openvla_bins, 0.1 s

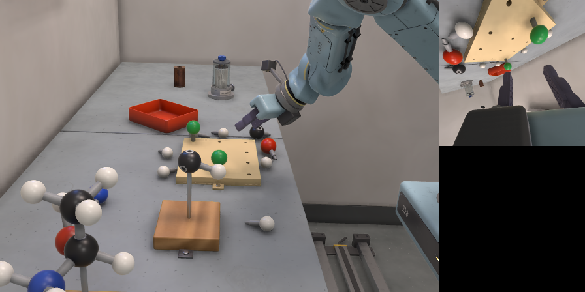R 79 -49 1069, -64 50 58, -62 11 -78, 49. Base. Camera 475, 3 -93 -37

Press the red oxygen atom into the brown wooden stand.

135 132 144 131 128 133 172 128 128 128
